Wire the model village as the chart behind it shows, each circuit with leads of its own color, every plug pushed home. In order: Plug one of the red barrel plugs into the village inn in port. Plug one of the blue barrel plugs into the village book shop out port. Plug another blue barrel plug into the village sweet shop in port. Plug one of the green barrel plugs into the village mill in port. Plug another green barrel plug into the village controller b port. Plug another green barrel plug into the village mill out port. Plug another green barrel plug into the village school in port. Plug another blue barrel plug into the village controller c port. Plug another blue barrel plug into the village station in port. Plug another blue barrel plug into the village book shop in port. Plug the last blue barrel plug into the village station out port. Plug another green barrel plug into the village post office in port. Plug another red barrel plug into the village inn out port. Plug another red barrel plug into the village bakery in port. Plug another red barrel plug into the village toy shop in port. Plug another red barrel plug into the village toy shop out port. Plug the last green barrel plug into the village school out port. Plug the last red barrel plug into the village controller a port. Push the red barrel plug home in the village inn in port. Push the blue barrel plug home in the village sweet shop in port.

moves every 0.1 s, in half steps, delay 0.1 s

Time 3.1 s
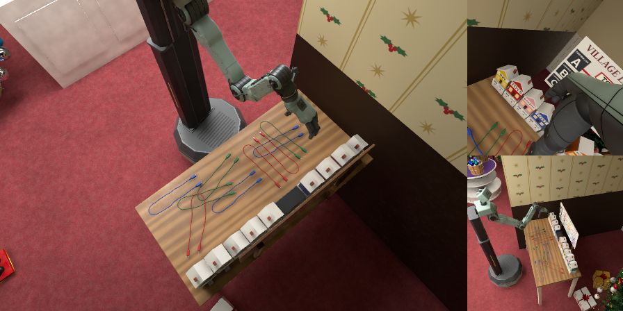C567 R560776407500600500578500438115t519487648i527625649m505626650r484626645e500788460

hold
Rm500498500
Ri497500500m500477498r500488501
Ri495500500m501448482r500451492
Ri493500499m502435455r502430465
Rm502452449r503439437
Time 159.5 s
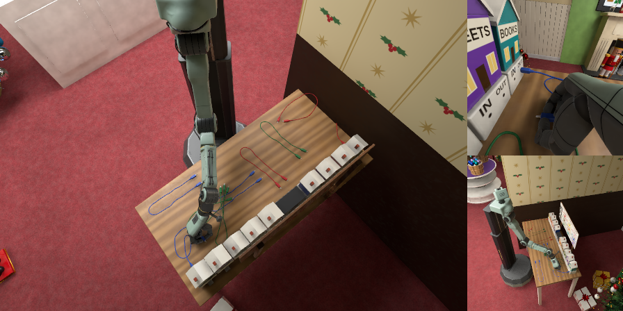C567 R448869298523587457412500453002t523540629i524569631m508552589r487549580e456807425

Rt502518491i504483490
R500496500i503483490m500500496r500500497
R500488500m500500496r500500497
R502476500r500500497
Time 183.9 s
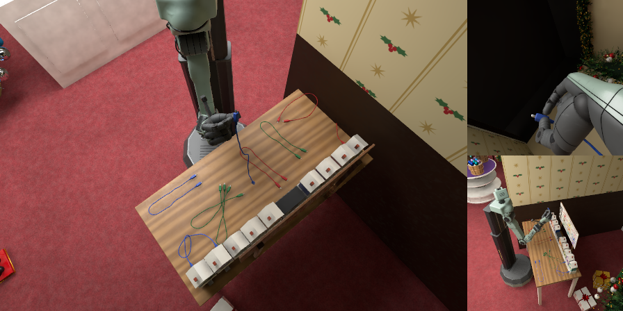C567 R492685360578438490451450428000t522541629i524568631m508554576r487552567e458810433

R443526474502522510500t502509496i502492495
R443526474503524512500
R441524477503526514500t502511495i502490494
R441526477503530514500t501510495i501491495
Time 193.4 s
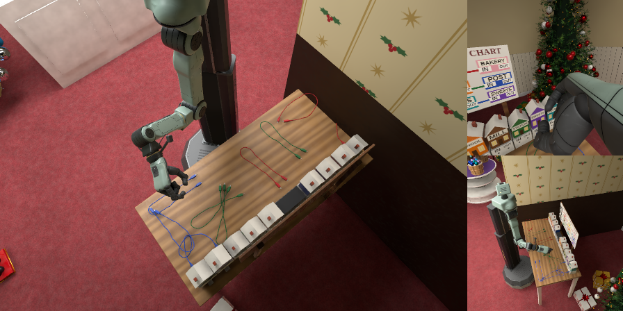C567 R444785337564575482492484402011t522535629i523577631m508552589r487548580e443795442

R552602512512480516500
R552600512510482514500
R554600512509486512500
R554602512507488511500
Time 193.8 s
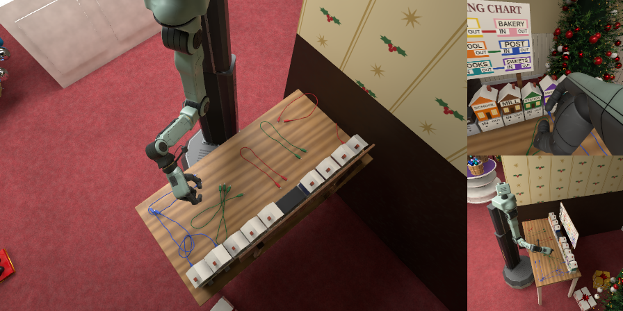C567 R454806340558581497507492401011t522535629i523577631m508552589r487548580e446795445

R552604512505488511500
R553604514504490509500
R553602514502494508500
R553602514501496506500
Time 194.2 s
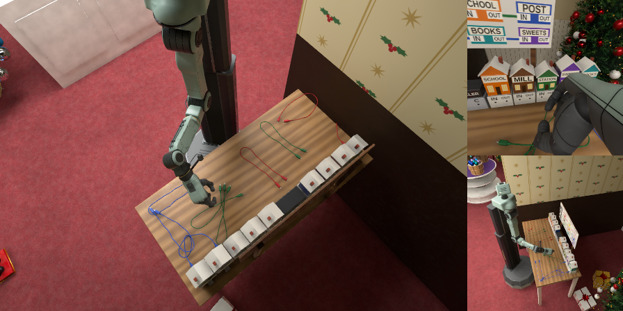C567 R466829343551586507517498401011t522535629i523577631m508552589r487548580e448795451

R548596513501496504500
R544588512
R533568509498500500500
R522542505
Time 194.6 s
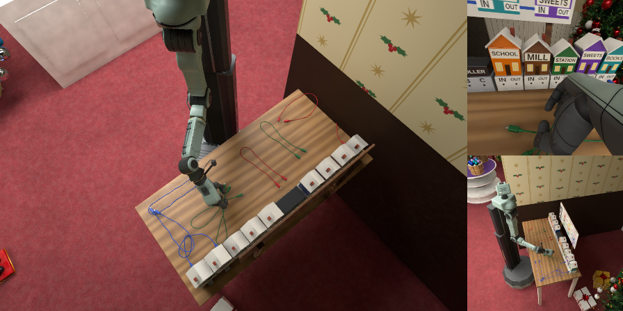C567 R478853347548587511521500402011t522535629i523577631m508552589r487548580e448795455

R509520504
R502506501
hold
hold
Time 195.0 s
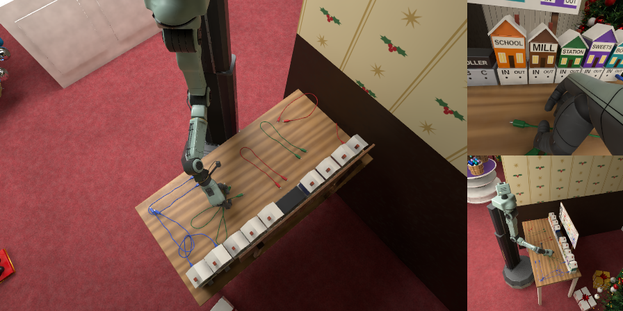C567 R480857347548587510520500402011t522535629i523577631m508552589r487548580e448795455

R509504502500500502500
R518512506
R531520511
R541528515
